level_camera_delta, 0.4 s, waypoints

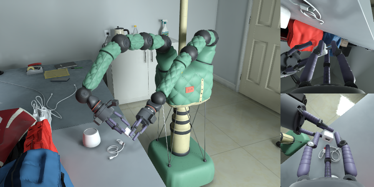R -99 599 914, 73 65 -20, 3 -32 -95, 46. L -61 632 903, -57 44 -69, 74 65 -19, 25. Camera 715, -1 42 91, 100 3 0

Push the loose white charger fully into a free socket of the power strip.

R507506498500499500500 L500500500500500500475
